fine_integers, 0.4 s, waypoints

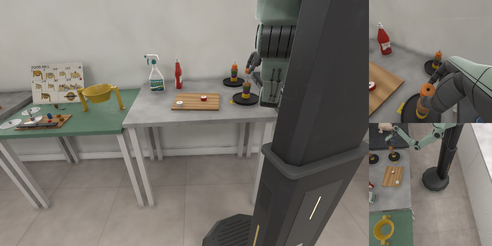R 627 -289 211, 12 39 -91, 95 -31 0, 18, tips 23 30 149, 23 82 150, 8 54 76, -13 51 68. Base. Camera -408 429 620, 81 -21 -54, -30 -95 -7
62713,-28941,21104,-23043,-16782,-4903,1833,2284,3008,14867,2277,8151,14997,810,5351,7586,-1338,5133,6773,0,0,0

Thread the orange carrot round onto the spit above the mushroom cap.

62669,-29015,20289,-23046,-16779,-4896,298,2685,6519,13659,2579,4857,13779,809,5301,7660,-1333,5049,6820,3,0,-1
